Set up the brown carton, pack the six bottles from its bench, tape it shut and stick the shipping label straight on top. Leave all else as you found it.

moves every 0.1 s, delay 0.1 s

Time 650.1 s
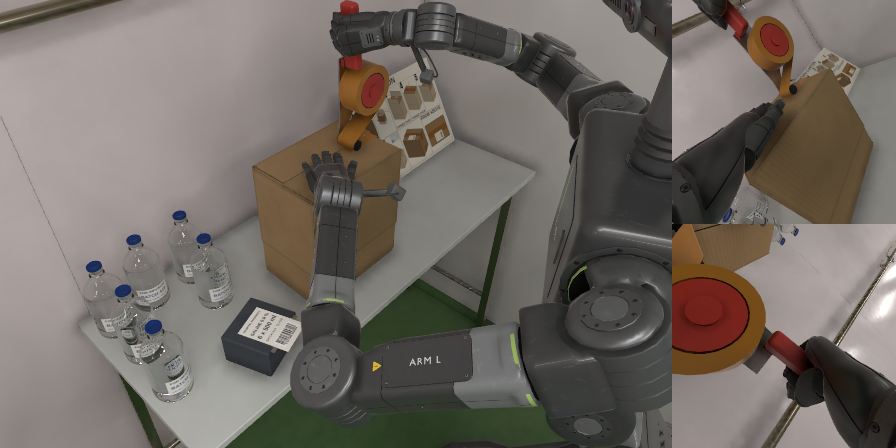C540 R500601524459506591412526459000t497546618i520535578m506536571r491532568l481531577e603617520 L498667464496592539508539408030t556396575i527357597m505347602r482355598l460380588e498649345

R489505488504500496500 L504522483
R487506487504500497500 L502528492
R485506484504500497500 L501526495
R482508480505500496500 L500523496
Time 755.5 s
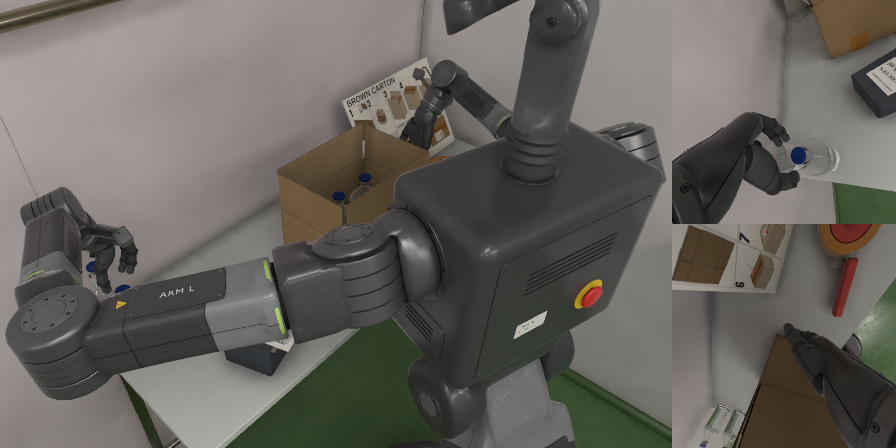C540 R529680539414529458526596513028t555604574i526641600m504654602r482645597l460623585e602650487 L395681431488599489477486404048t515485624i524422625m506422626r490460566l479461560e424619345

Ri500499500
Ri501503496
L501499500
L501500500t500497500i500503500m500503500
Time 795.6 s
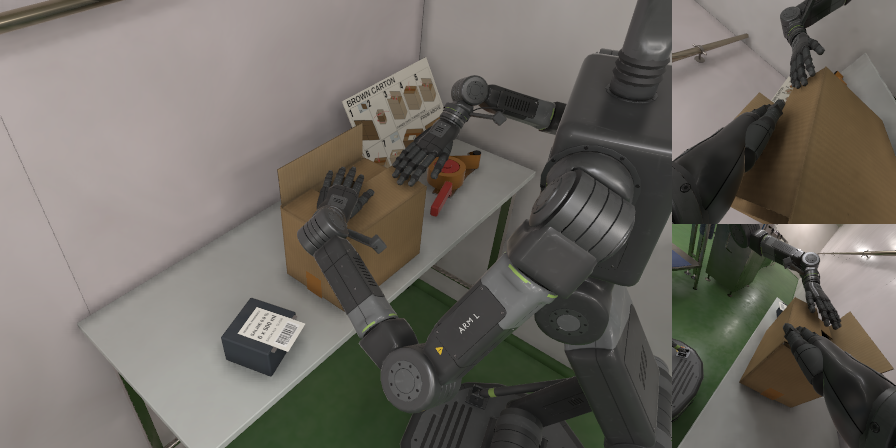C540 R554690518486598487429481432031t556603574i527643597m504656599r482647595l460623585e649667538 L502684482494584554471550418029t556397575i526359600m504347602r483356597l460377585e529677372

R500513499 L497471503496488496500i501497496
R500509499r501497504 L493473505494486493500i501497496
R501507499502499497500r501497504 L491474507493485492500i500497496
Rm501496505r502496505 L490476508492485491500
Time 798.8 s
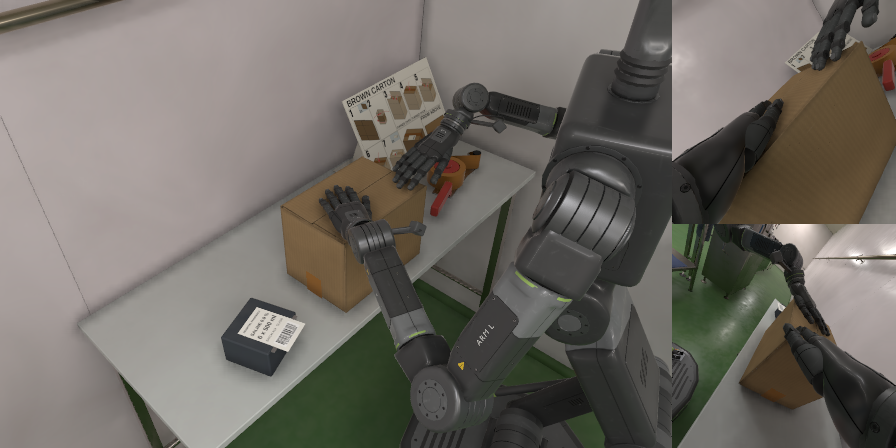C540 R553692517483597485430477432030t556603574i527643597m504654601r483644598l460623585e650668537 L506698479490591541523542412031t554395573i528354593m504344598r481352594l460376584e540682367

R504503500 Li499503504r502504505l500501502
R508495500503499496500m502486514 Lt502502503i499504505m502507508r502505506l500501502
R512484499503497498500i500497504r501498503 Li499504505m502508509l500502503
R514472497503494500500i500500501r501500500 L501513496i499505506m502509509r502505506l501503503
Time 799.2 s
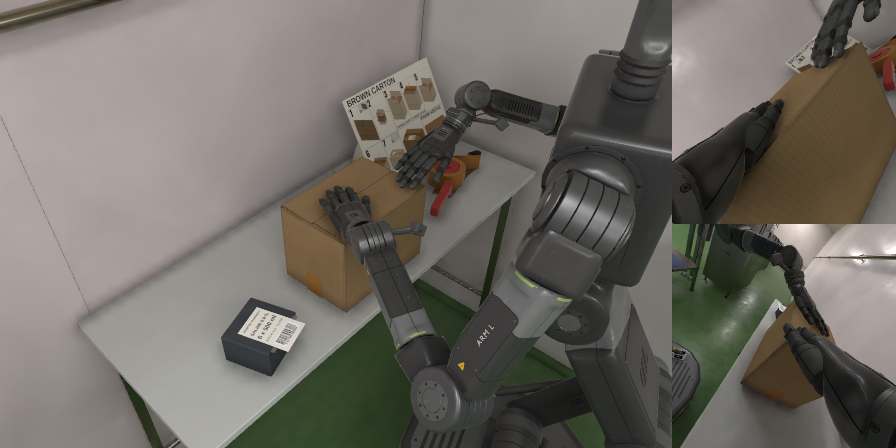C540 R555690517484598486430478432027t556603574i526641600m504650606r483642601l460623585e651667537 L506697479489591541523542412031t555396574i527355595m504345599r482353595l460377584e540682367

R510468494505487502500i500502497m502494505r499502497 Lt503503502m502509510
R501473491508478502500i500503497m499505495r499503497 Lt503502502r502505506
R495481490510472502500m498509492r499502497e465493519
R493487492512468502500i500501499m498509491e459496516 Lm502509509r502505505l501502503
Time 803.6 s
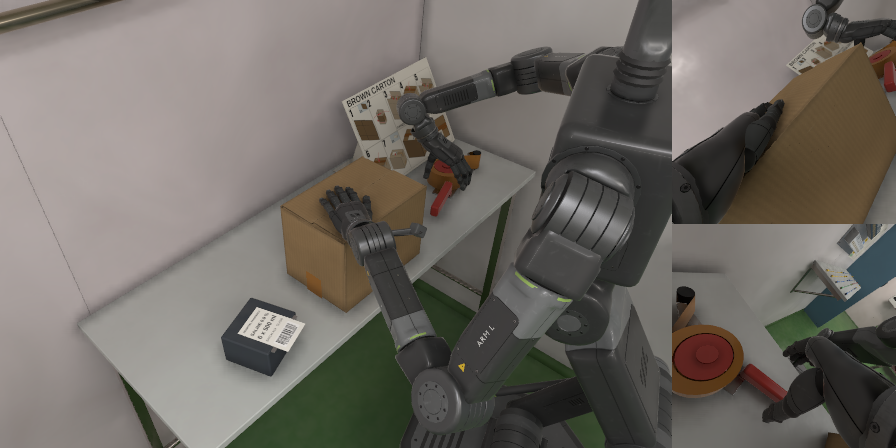C540 R571714554500600500594500465080t515500625i521595626m504596625r487596622l472598606e616641559 L506697479489590543522544413030t554396574i527357597m504347602r482355598l460378585e540683366

R499524500t500509500i500489500m500488500r500489500l500490503 Lt504502501i500505505
R499524500t500502500i499500500m500497500r500494500l500493502 Lt505502501
R499522499t501511500i500495500m500498500r500494500l500493501 Lm501510510
R499520499t500499500i500499500m500498500r500499500l500498500 Lt503502501
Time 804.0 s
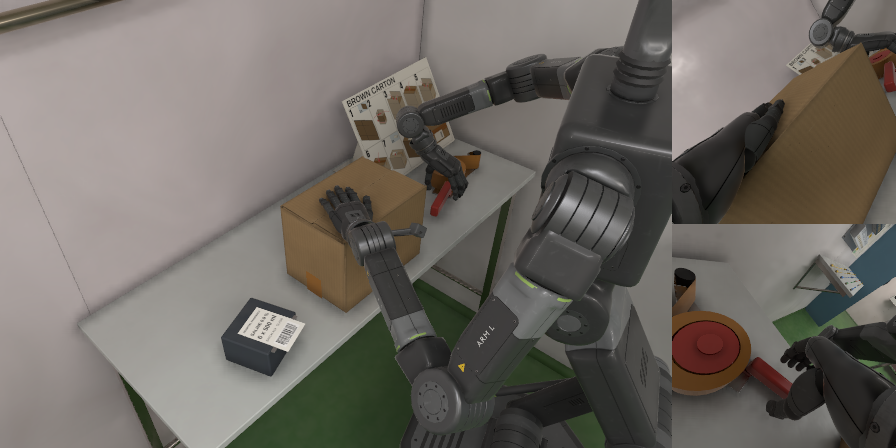C540 R571724554500600500594500465063t515508625i521586626m504586625r487585622l472587609e614645557 L506697479489590543522544413030t556397574i527357597m504346602r482355598l460378585e540683366

R499517499t500502500i500496500m500495500r500496500l500497500 Lt500501502
R499515499t500503500m500499500 Lm501509509r500505505
R499511500t501524496i500489499m500495499 Lt500501502
R499507499t500501500i500498500m500498500 Lt499501501m501508508
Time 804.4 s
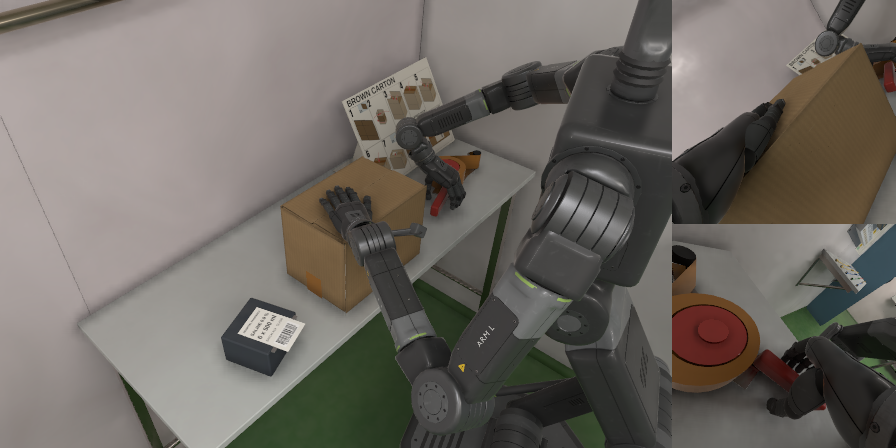C540 R571731554500600500594500465055t515512625i521582626m504582625r488581622l472583609e612648555 L506697479489590543522544413030t556397574i527357597m504347602r482355598l460378585e540683366

R500504500t500495500
Lt500501501m501509509
Rt499491500 Lt503501501
Rt499493500i500502500
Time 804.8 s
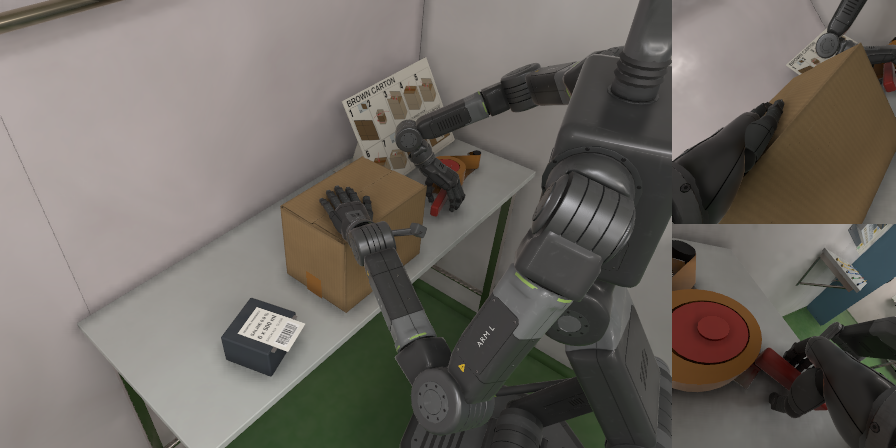C540 R571732554500600500594500465048t515516624i521579625m504580625r488581622l472583609e612648555 L506697479489590542522544413030t555396574i527356596m504346602r482355597l460378585e540683366

Rt500500501i500498500m500498500r500498500l500499500 Lt501501502
Rt500505500i500495500m500495500r500495500l500496500 Lt499501502
Rr500495500 Lt500501502r501505506
Rm500495500r500495500l500496500 Lt499501502m502510510
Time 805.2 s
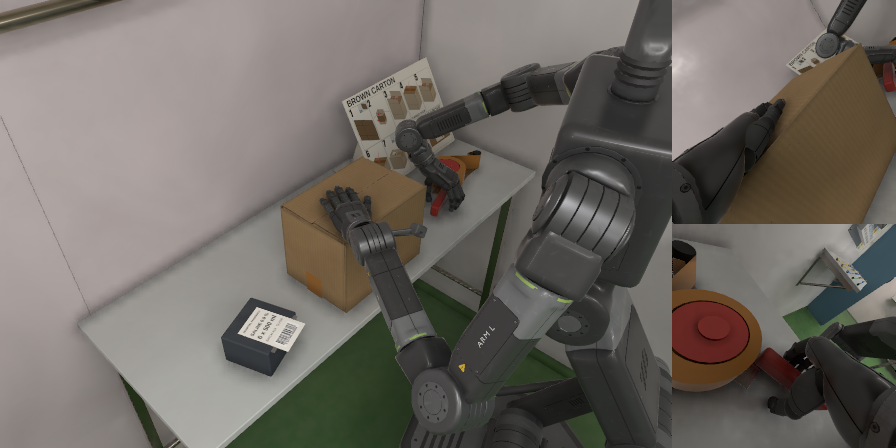C540 R571732554500600500594500465049t515514624i521579625m504577625r488577622l472580609e612648555 L506697479489590542522544413030t556396574i526356596m504346602r482355597l460378585e540683366

Rt500505500m500495500r500494500l500496500
Ri500495500m500495500r500494500l500496500 Li501506506
Rt500505500i501500500m500495500r500494500l500496500
Rt500505500m500495500r500494500l500495500 Lt499500501
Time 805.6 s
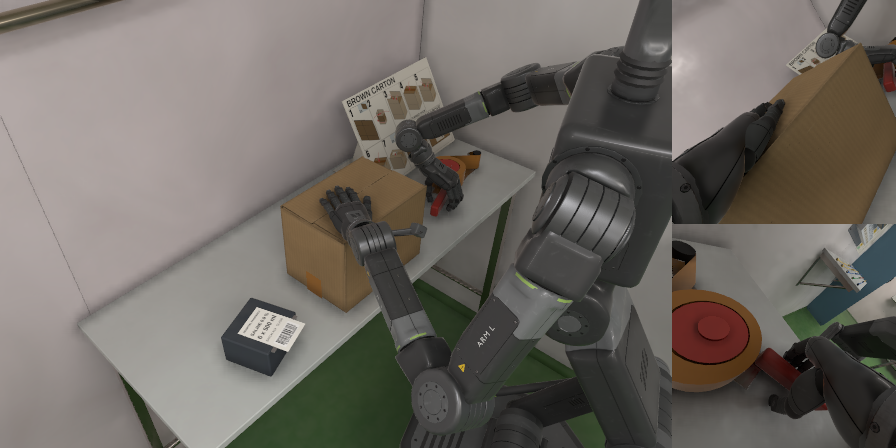C540 R571732554500600500593500465043t515516624i521579625m504571625r488570622l472575609e612648555 L506697479489590542522544413030t556396575i527357597m504346602r482355597l460378585e540683366

Rt500505500m500495500r500494500l500495500
R500504499t500506500m500495500r500494500l500495500 Lr500505505
Rt500506500m500495500r500494500l501495500
Rt500507500i500499500m500495500r500499499l501494500 Lt499501501
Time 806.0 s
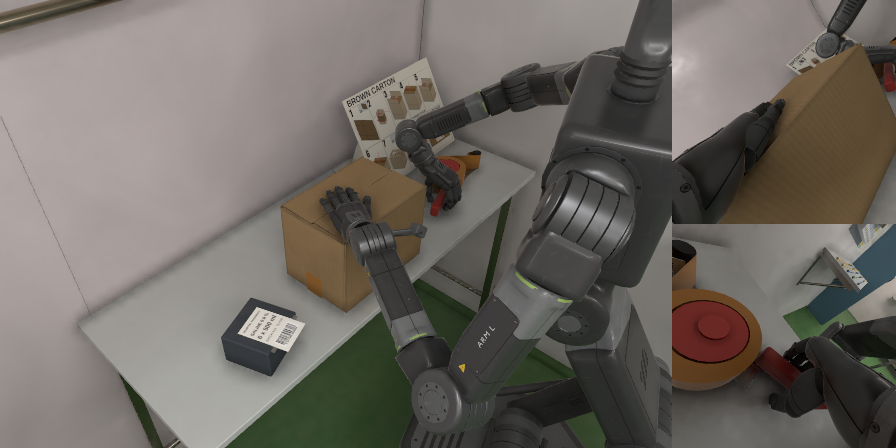C540 R570732554500600500593500464039t515518625i521580625m504565625r488563622l472569609e612648555 L506697479489590543522544413030t556396574i527357596m504346602r482355597l460378585e540683366

Rt500507500m500495500l500494500
Rt500508499i499500500m500495500l500495500 Lt499500501
Rt500508499m500501500l500494500 Lt500501501i500506507m501511510
Rt500509499m500502500l500494500 Lt498500502
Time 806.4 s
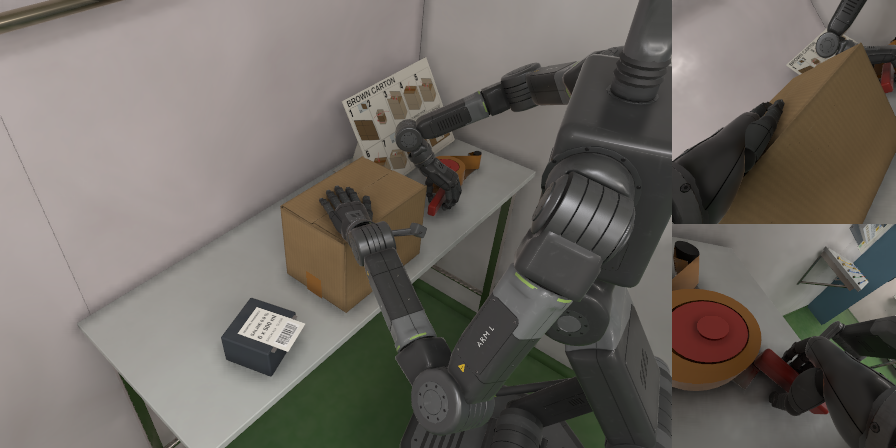C540 R570732554499600500594501465033t515522625i521580625m504559625r488563621l472562609e612648555 L506697479489590543522544413030t555396574i527357597m505346602r482355597l460378585e540683366

Rl500494500 Lt500501501
Rt500506500l500494500
Rt500506500 Li500505506m501511511
Rt500507500l501499500 Lt499500502
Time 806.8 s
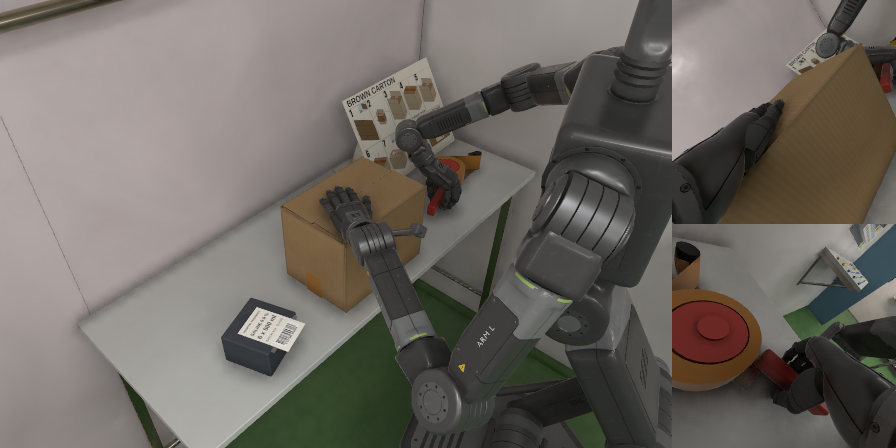C540 R570732554499600500594501465030t515526625i521580625m504561625r488563621l472554610e612648555 L506697479489590543522544413029t555396574i527356597m504347602r482355597l460378585e540683366

Rt500508499 Li500506506
Rt500509499 Li500509508
Rt500510497i500497500m500498499r500503500l500509500 Lt500501501i501508507
Rt502527491i500487499m500494498r500502500l500513499 Lt501501501i501505505
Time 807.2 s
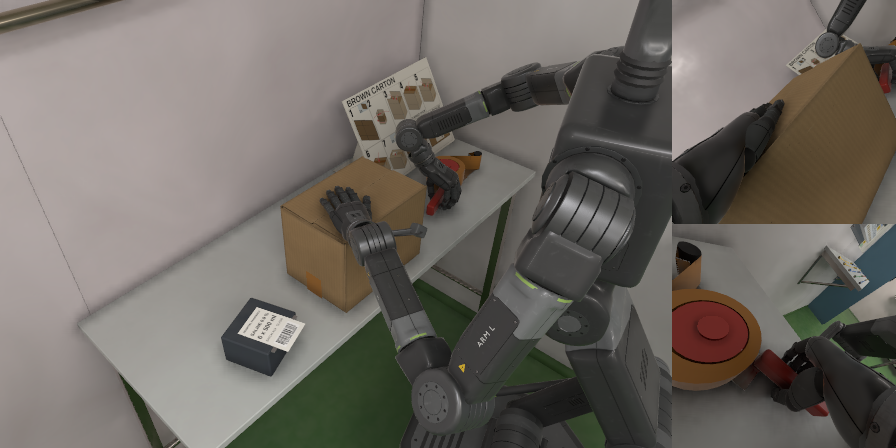C540 R570731554499600501594501465029t515527625i521581625m504561625r488563621l473555610e612648555 L506697479489590543522544413029t555396575i526357597m504347602r482355598l460378585e540683366

Rt505540481i500478496m500490495r500499500 Lm502510510
Rt505537480i500476495m501486494r501495499l500503499 Li501505506r501505505
Rt503527485i500483496m501487495l501492499 Lt501501501
Rt500510496i500485496m500493498r500496499l500498500
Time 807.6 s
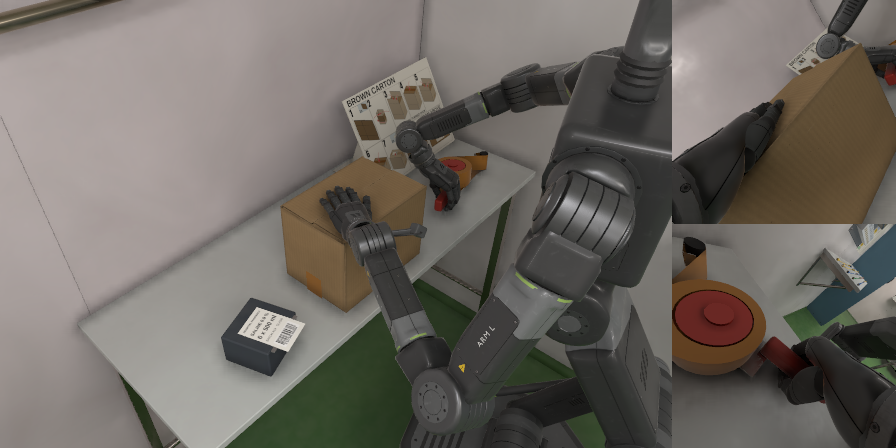C540 R571732554500600500594500465000t518559613i521565623m505550621r488561621l473566609e612649555 L506697479489590543522544413029t555396574i527356597m504347602r482355597l460378585e540683366

Rt502514492i500486496m500497500r500497499l500499500 Lr501505506
Rt502516490i499485495m500496499l500499500 Li500505505
Rt503517489i499484495m500495499r500498500l500499500 Lm501511511
Rt500502499i500491500m500495494r500490497l499494500 Lt501501501
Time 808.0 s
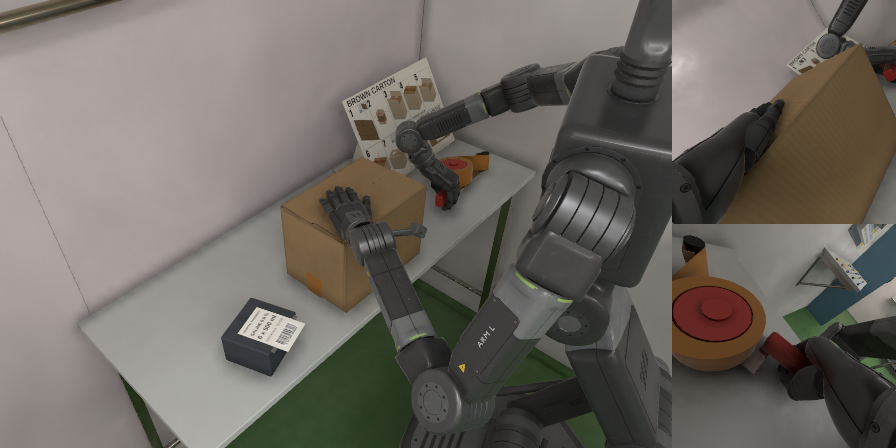C540 R571732554500600500593500465000t518560615i521565623m505548621r488558620l473563609e612649555 L506697479489590543523544413029t555396574i527356597m505347602r483355597l460378585e540683366

Rt495474511i501491501m501487490r501484491l503485495 Li500506506r500505505
Rt492460512i501491500m501487491r502485491l504486495
Rt491455508m500492495r502486489l506487494
Rt493474503i500496499m500494493r502487488l505488492 Lt502502501
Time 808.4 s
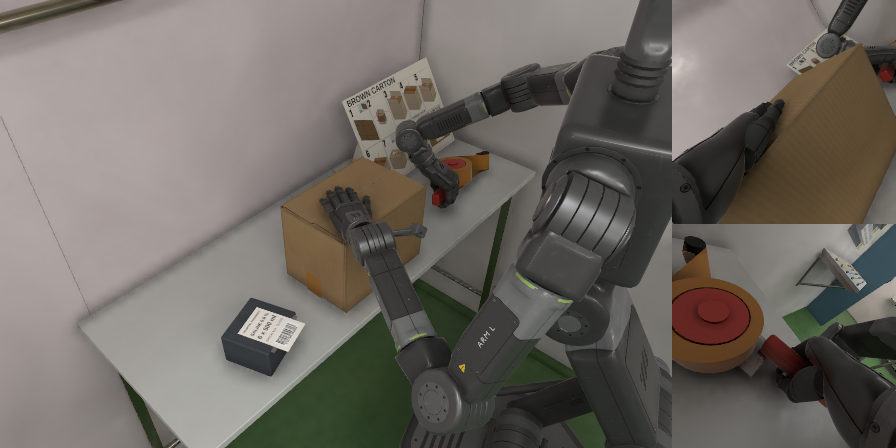C540 R571732553500600500593500465000t516542623i522557624m505536613r490541611l476549604e612648555 L506697479489590543523544413029t555396574i527357597m505347602r482355597l460378585e540683366

Rt494483501m500494492r502488488l504488492
Rt496500498i500499500m500494493r502490487l504489491
Rt498515495r501492487l504490490 Lt501501501
R499504500t499523492r501492486l505491489 Lt502501501i500505506
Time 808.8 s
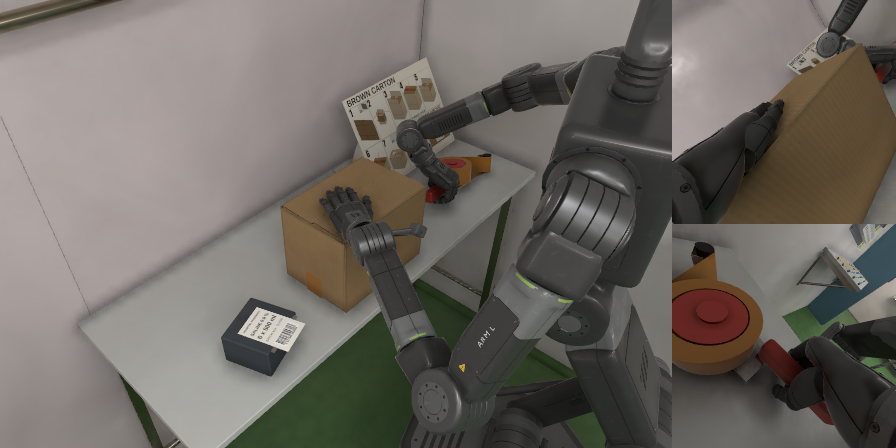C540 R570732554499600500594501465000t515532624i522555623m505532608r492527596l480534594e612648555 L506697479489590543523544413030t555396574i527357597m505347602r483355597l460378585e540683366

Rr500493486l505494490 Lt500501502
Rr500493485 Lt501501501m500511511
Rt498509497i500500501r500498492l505499493 Lt500501501
Rt498509496i500499501r500503497l505501495 Li500505505
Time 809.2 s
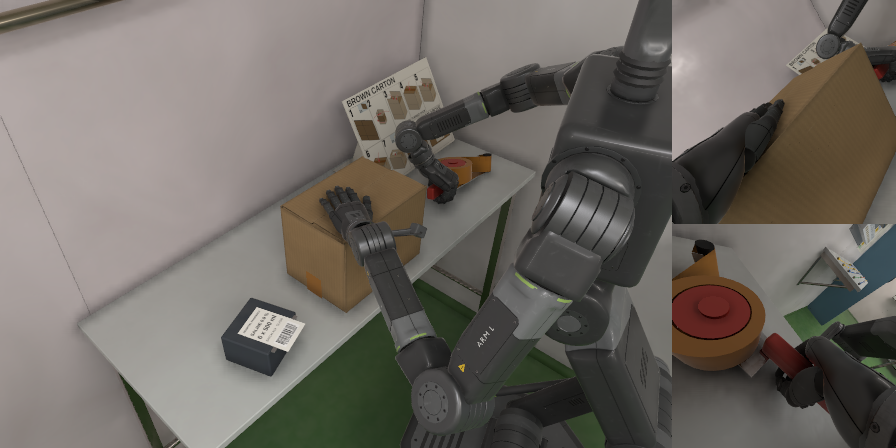C540 R570732554500600500594500465000t516544621i522554623m505532608r492519581l482526583e611649555 L506697479489590543522544413030t555396574i527356597m504347602r482355597l460378585e540683366

Rt498510496i501499501r499504499l503501496 Lt501501501
Rt497499498i498484491m500502496r499505500l502503499
Rt495477501i498486492m500494490r499503497l502500495
Rt494470503m500493489r499503496l502499493
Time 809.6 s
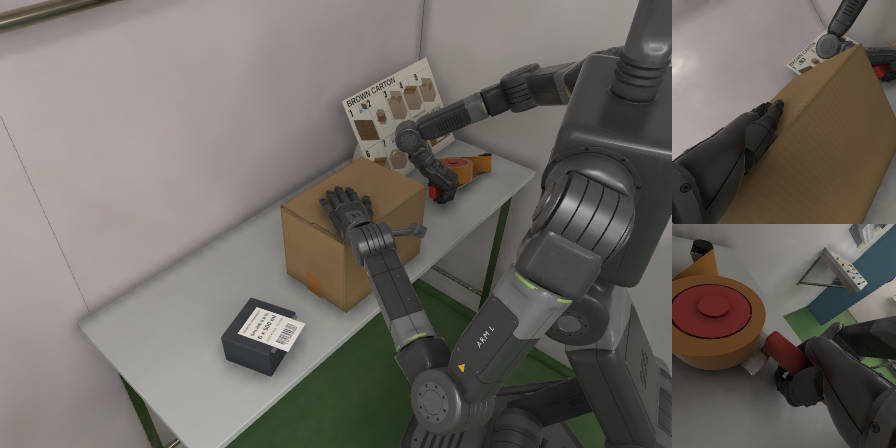C540 R570732554500600500594500465000t516543621i522552623m505533607r492523578l481528582e612649555 L506697479489590543522544413030t554396574i527357597m504347602r482355597l460378585e540683366

Rt493468503i498489494m501494489r499502496l503497491
Rt495477502i499492496r499503496l504496489
Rt496481500i499494496m501498492r499503496l504497490 Lt500501502
Rt500483500i499494496m500500494
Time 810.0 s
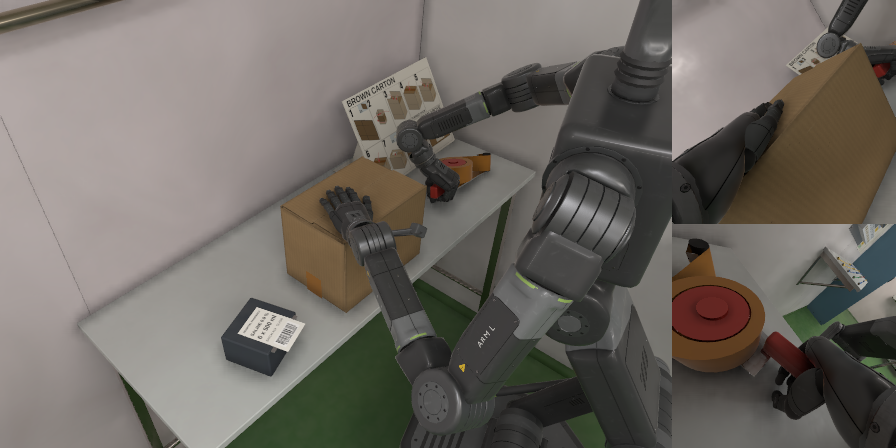C540 R571732554499600500593501464000t512518622i520541617m506526594r491525576l481527578e612648555 L506697479489590543522544413030t554396574i527357597m504347602r482355597l460378585e540683366

Rt503479501i499494496m500500494r500502496 Lt499500502
Lt497500502
Lt497500501
Lt498501501
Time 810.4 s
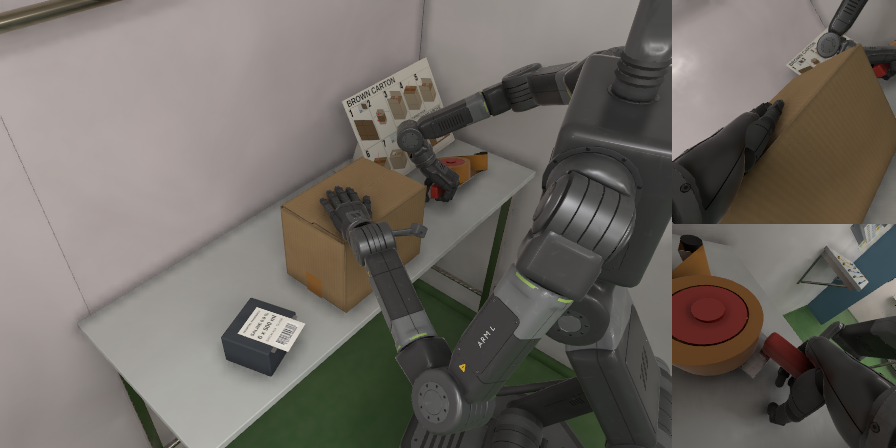C540 R571732554499600500593501465016t513501623i520538614m506526587r491525575l481527578e612648555 L506697479489590543522544413029t553396575i526357597m504347602r482355597l460378585e540683366

Lt498500501
Lm502511511
Rt499505502i500499497m500504498r500503496l503503497 Lt500500501
Rt498513501i500498496m500502495r500502495l503501494 Lt499500501
Rt497515501i500499497m500501494
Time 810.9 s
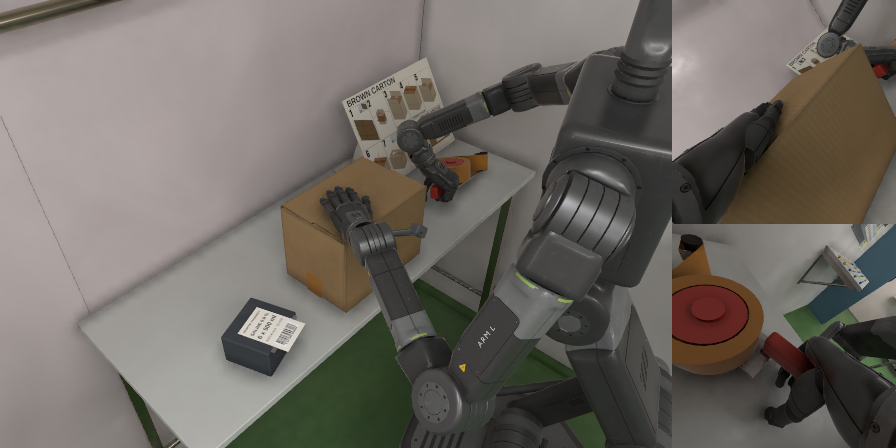C540 R570732554498600500594502465016t514501624i520537612m506529585r492526575l481529579e612648555 L506697479489590543522544413029t553395574i526356597m504346602r482355597l460378585e540683366

Rt496515500m500501493l504498493 Lt498500501
Rt496514500i500500499m500502494
Rt496511500m500502495
Rt496507500m499502494 Lt498500501
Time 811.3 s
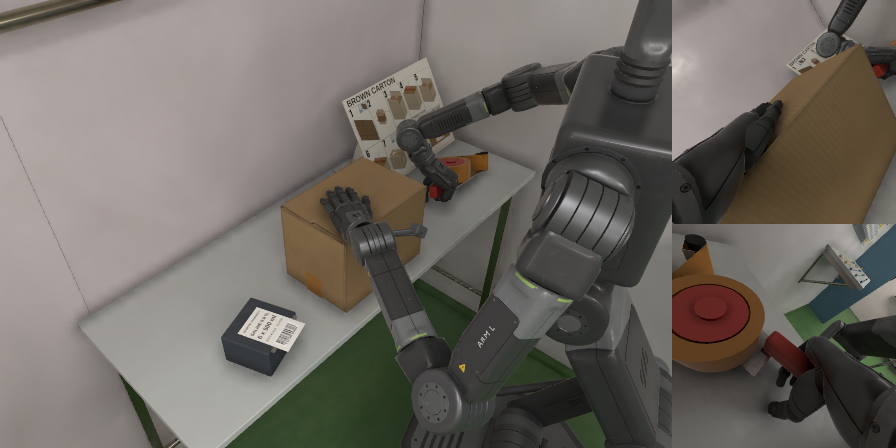C540 R570732554497600500593502465011t511508624i520538611m506530578r492526575l481529579e612648555 L506697479489590543522544413029t552395574i526356597m504347602r482355597l460378585e541683366

hold
Rt497496499m500502494 Li501506506r501505505
Rt497492498i500499498 Lt499501501
Rt497490498r500501495
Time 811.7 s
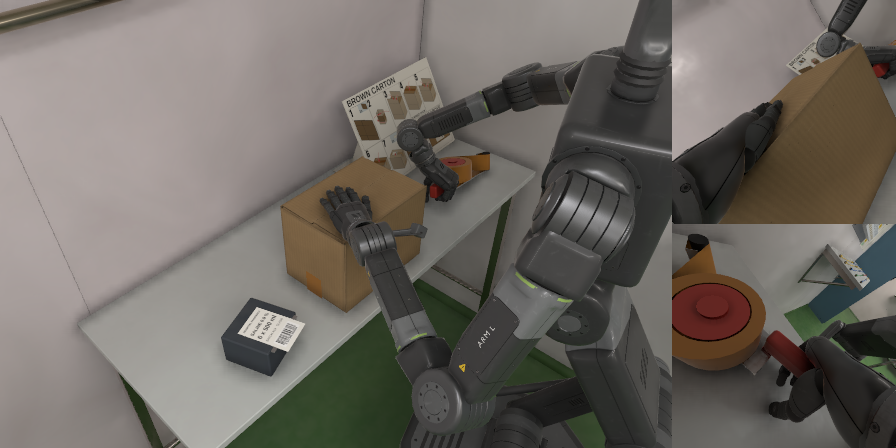C540 R570732554498600500593502464014t510505624i520539611m505531577r492526575l481529579e613648555 L506697479489590543522544413029t552395574i527357597m504347602r482355597l460378585e540683366

Rt498491498i500499497r500502495
Rt500492500 Li501505506
Rt502499501i499494492m500502494l502501496 Lt501501501r501505506
Rt504508502i499492490r499501494l503499493
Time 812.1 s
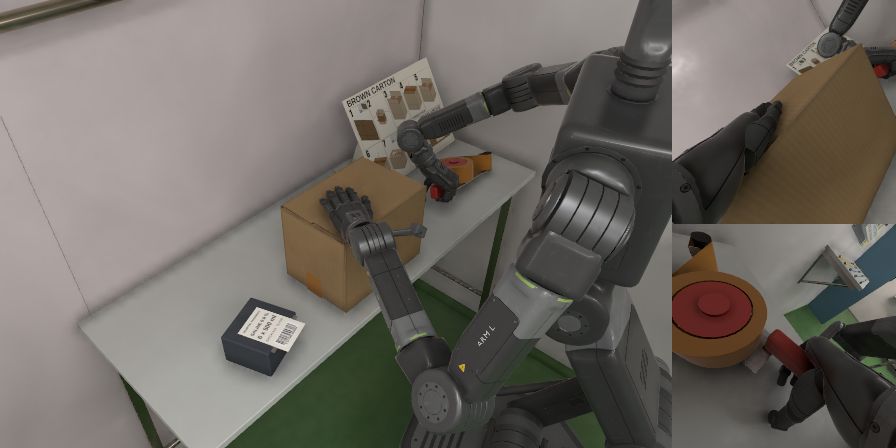C540 R571732554498600500594502465023t508497623i520538607m506531576r492527574l481529579e612648555 L506697479489590543522544413029t551395574i527356597m505347602r483355597l460378585e540683366

Rt505515502i498489487 Lr501504505
Rt504515502i497490487l503498492 Lt502501501i501505505
Rt501515501i497491487 Lt501500501
Rt496510501i497492487
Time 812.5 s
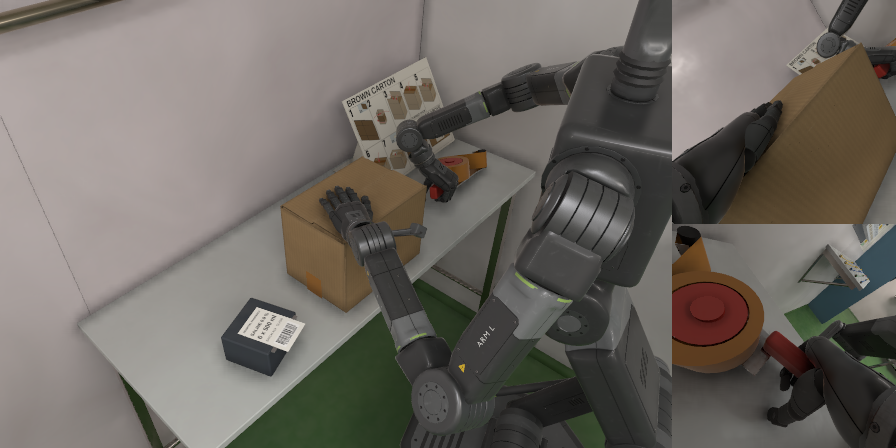C540 R570732554497600499594502465014t510501624i518530595m506531575r491527574l481529578e612648555 L506697479489590543523544413029t552395574i527357597m505347602r483355598l460378585e541683366

Rt495508500i499493486 Lt499500501i500505505
Rt496506500i501494487 Lt498500501
Lr500505505
Lt498500501m501511510
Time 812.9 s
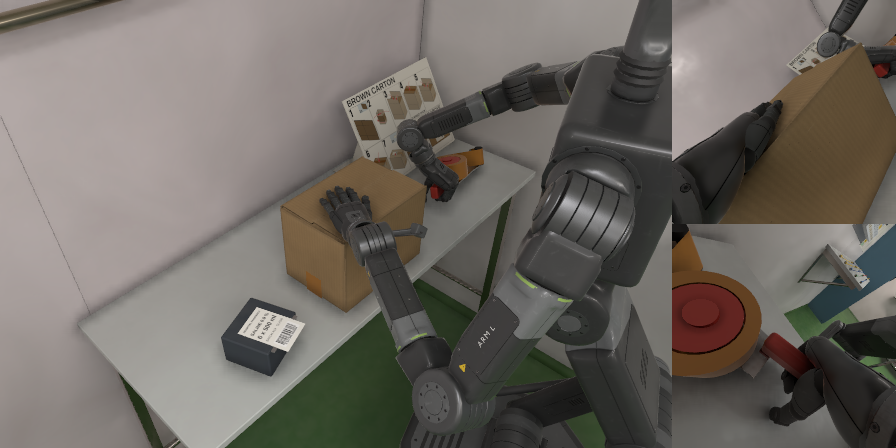C540 R570732554497600499593502464012t507502623i519528586m506530575r491527574l480529578e612648555 L506697479489590543523544413028t552395574i527357597m505347602r483355598l460378585e541683366

Lr500504504
hold
Lt499501501m501511511
Rt493506499i500503498m500503496r500502495l503501495 Li500505506
Rt496521500r500501494l504499492
Rt499528499
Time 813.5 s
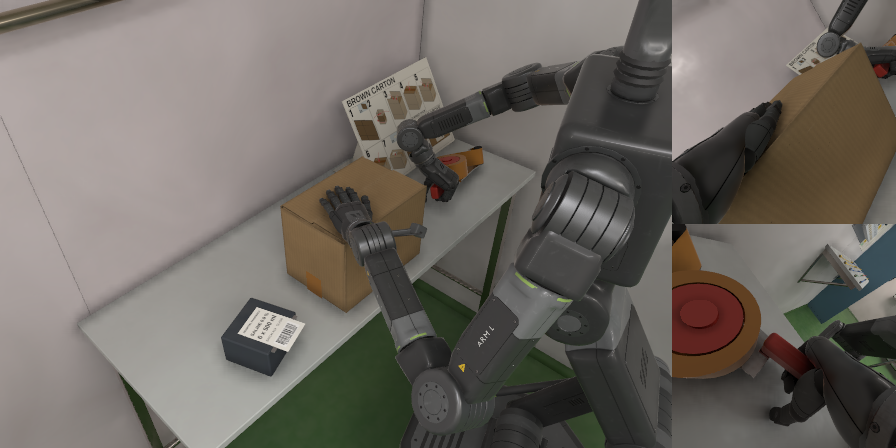C540 R570732554498600499593502464012t504503623i519530584m506531576r491528574l480530578e612648555 L506697479489590543522544413029t551395574i527356597m504347602r482355597l460378585e540683366

Rt504524500i500500498
Rt506512501i500501498l503498492 Lt501501502i500505505
Rt505500502m500503496r500501494 Lt502501501
Rt505495502i500501499r500501495 Lt500501501
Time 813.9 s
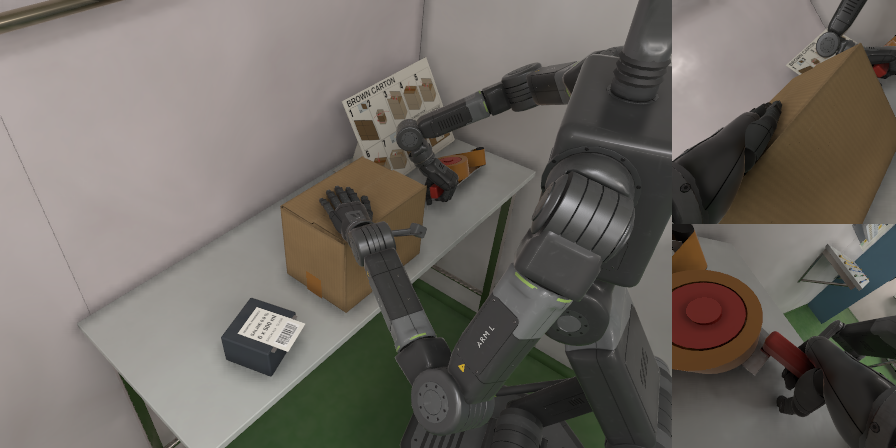C540 R570732554497600499593502465000t503520624i519533584m506532576r491528573l481530578e612648555 L506697479489590543522544413029t551395574i527356597m504347602r482355597l460378585e540683366

Rt505493501i500501498l503498493
hold
Lt503501501
Lt502501501r500505505
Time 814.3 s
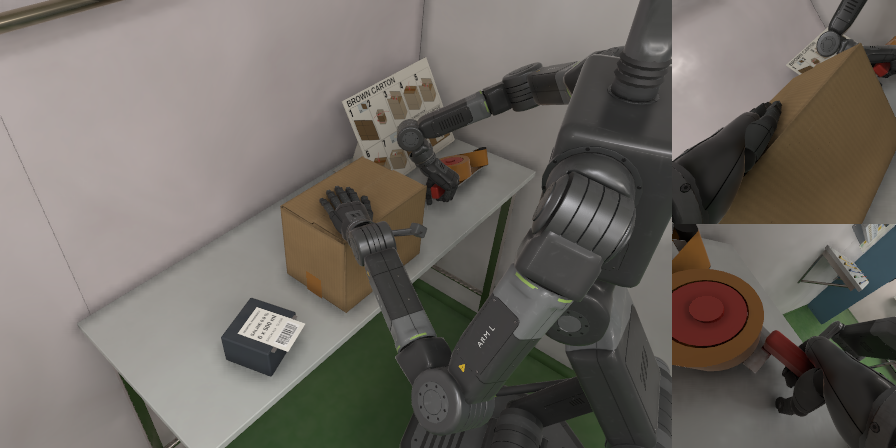C540 R570732553498600499594502465002t503517624i520535583m506533576r491529572l481530578e613648555 L506697479489590542522544413029t550395574i527356597m504347602r482355597l460378585e540683366

Lt502501501
Lt500501501
hold
Re498507495 Li500505506
Re500513492 Lt502501501
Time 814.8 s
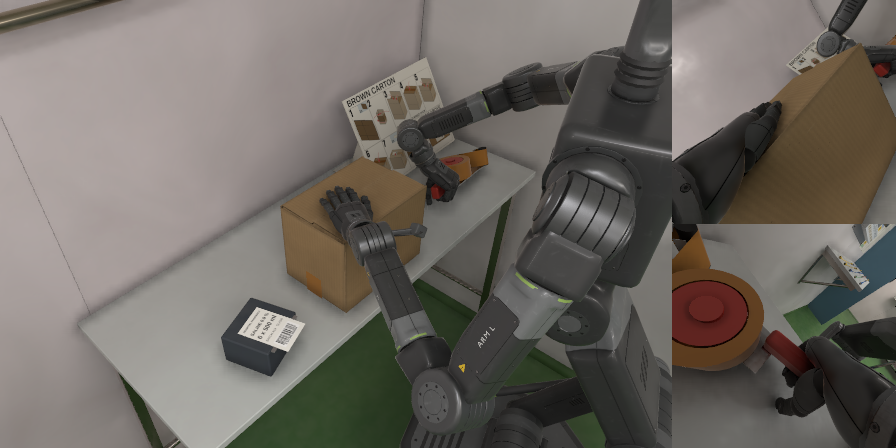C540 R570732553498600499594502465002t503517624i520535583m506533576r491529572l481530578e613649555 L506697479489590542522544413029t550395574i527356597m504347602r482355597l460378585e540682366

Re502517491 Lt503501501
Re502518490 Lt502501501
Re501518489 Lt501501501
Re500517488 Lm501511512
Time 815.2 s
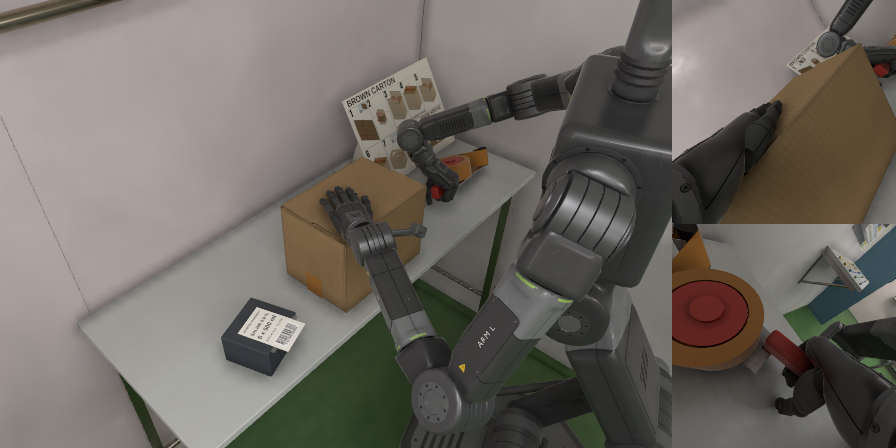C540 R570732553498600499594502465002t503517624i520535583m506533576r491529572l481530578e615655551 L506697479489590542522544413029t551395574i527356597m504347602r482355597l460378585e540682366

hold
Lt502501501i500506505
Lt501501502m501513513
Lt502501501m501514513r500504505
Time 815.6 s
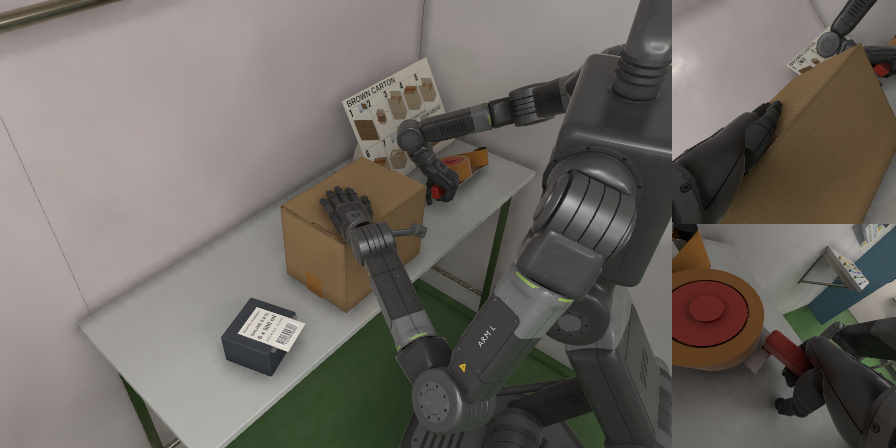C540 R570732553498600499594502465003t503516624i520535583m506533576r491529572l481530578e616657550 L506697479489590543522544413028t551395574i527357597m504346602r482355597l460378585e540682366

Lt500501501
Li500506506m501513512
R499499501 Lm501511510
R499494501 Lt503501501i500506506m501510509
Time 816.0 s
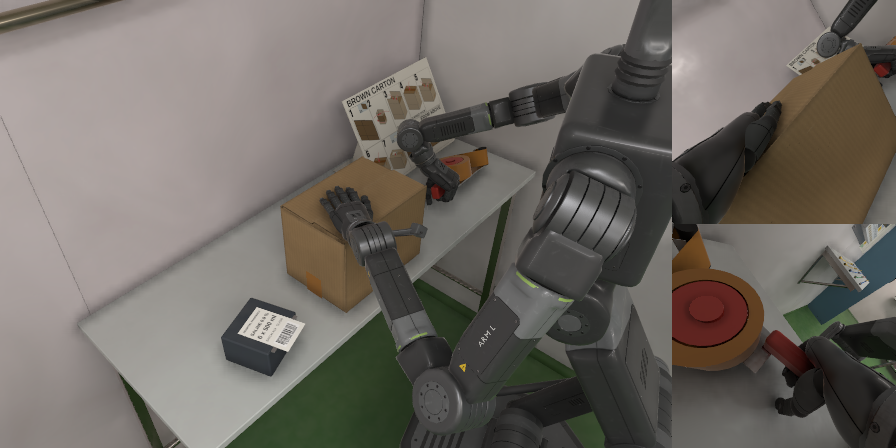C540 R571732553498600499594502465004t504515624i520535583m506533576r491529572l481530578e616657550 L506697479489590543522544413028t550395574i527357597m504347602r482355598l460378585e541682366

R499484501t503502501i500500499 Lt502501501
R499473500t501506500i500501498m500502496r500501495 Lt502501501
R497467500501502500500t500506500 Lt500501501r501503504
R494466500501504503500i500501498m500502496 Li500506507m501510510
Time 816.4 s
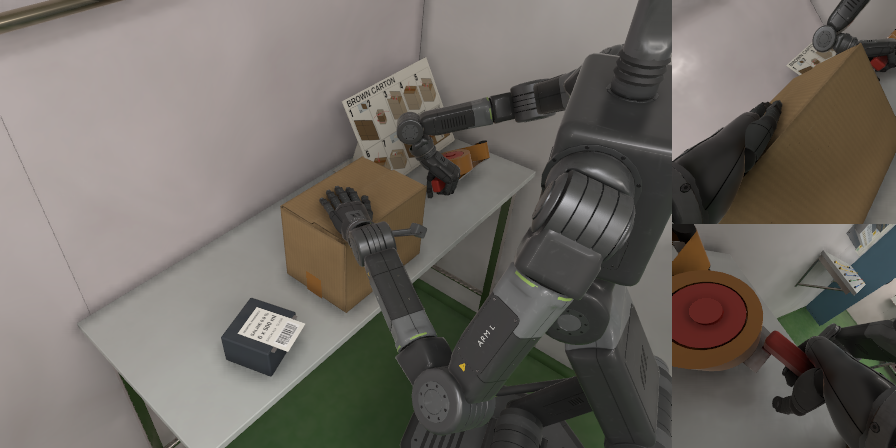C540 R570723554498600499593501464002t508518625i520537583m506534575r492529571l481530578e618654552 L506697479489590543522544413028t551395574i527357597m504347602r482355598l460378585e541682366

R488469501501508508500i500501498r500501496 Lt501501502r501505505
R481475502501513513500i500501498m500502496r500501496 Lr501507507
R476479505500517517500 Lt502501501i500504505r501506506
R472479507500520520500 Lt500501501r500503502
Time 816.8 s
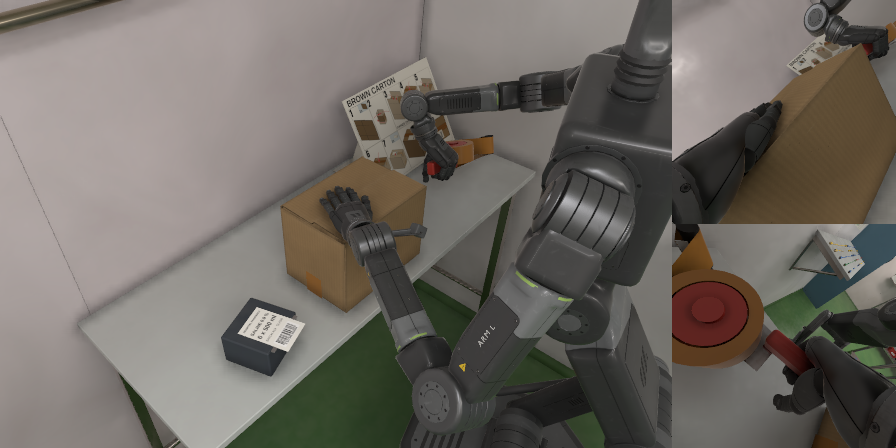C540 R563713555480598500584517449002t508520625i520538582m506535574r492530570l481530578e623651555 L506697479489590543522544413028t551395574i527357597m504347602r483356598l460378585e541682366

R472478512500522520500
R472476515500523519500 Lr500503503
R475474519500523518500 Li500505505m501510510
R478472522500523518500e517489505 Lt502501501
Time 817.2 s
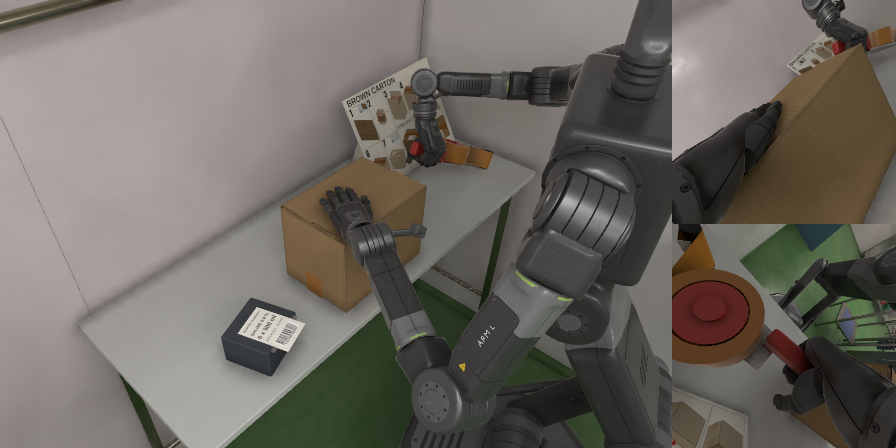C540 R550703561455589509555536425002t508520625i520539583m506535574r492530570l481530578e629648556 L506697479489590543522544413029t551395574i527357597m504347602r482355597l460378585e540682366

R481470526500524518500 Lt501501501r500504504
R483469529500524518500 Lt502501501i500504505
R486469532500523517500m500502497r500501496 Lt501501502
R490468535500523517500 Li500504504r500504505
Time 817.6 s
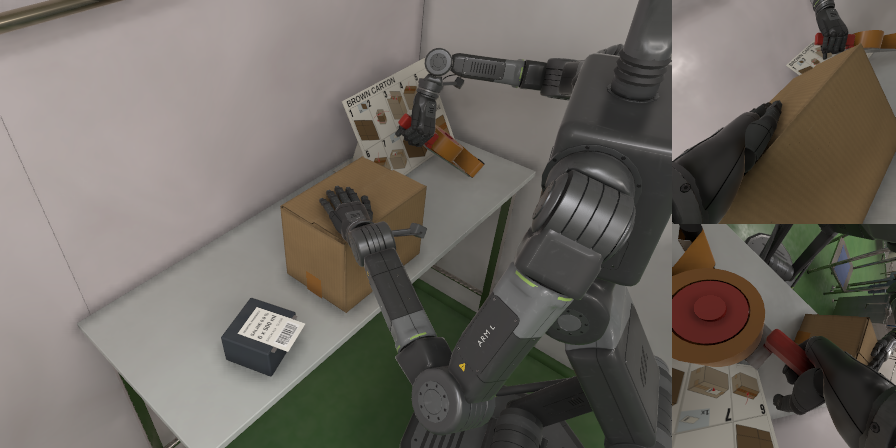C540 R543691574439574527516545412002t508520625i520539583m506535574r492530570l481530578e637644557 L506697479489590543522544413029t551395574i527356597m504347602r482355597l460378585e540682366

R494467537499524518500r500501495 Lt500500501
R498467539499524518500m500503497 Lm501510510
R503467541500523518500 Lt500501501i500505505
R507467542500522518500r500501496 Lt498501501
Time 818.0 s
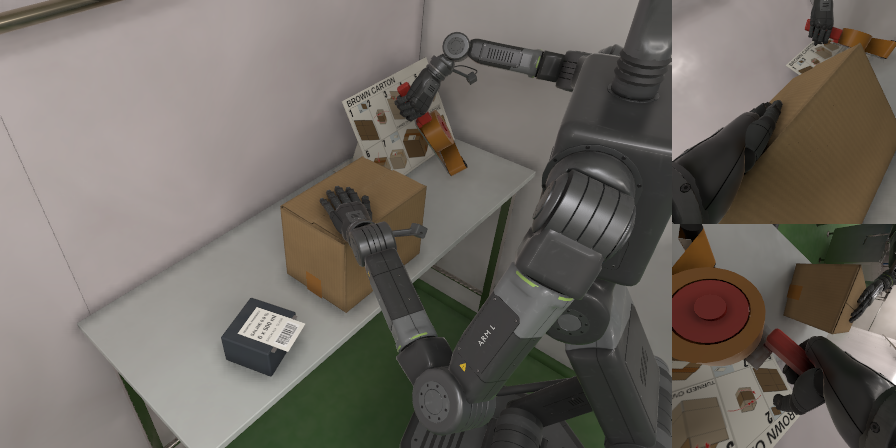C540 R542677592434557548473541413003t508520625i520539582m506536574r492531569l481530578e647639557 L506697479489590543522544413028t551395574i527356596m504346602r482355597l460378585e541682366

R512466542499522518500 Lt500501501
R517465542499523519500
R522465541500522519500
R526465540500521519500
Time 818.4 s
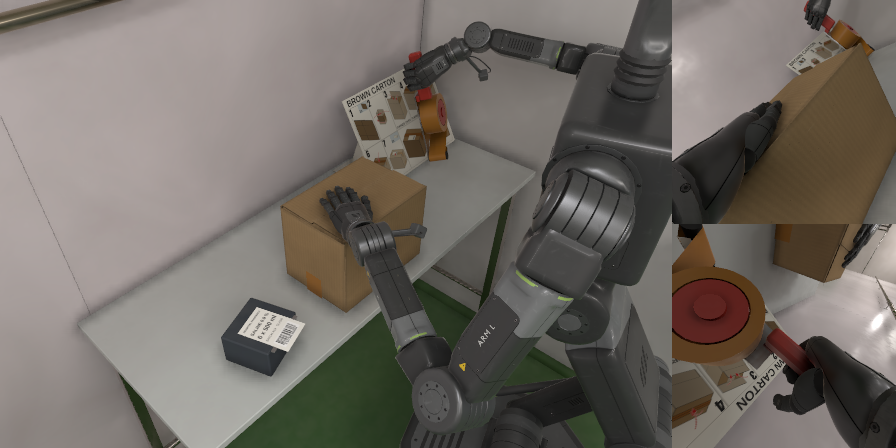C540 R549662610439539568437527427003t508520625i520539582m506536573r492531569l481530577e657635555 L506697479489590543522544413028t551395574i527357597m504347602r482355597l460378585e540682366

R529464539500520520500 Lt500501502
R531466535500518519500e516517485
R527471527501514515500
R520479518501510510500
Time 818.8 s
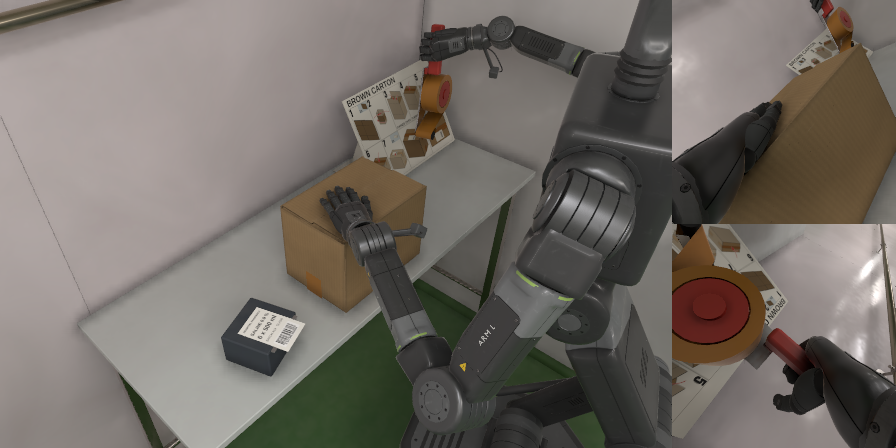C540 R561650624448525582417508445003t508520625i520539582m506536573r492531569l481530577e663640550 L506697479489590543522544413029t551395575i527357597m504347602r482355597l460378585e540682366

R510488509500506505500
R502495503 Lt500500501
hold
Lr501504505
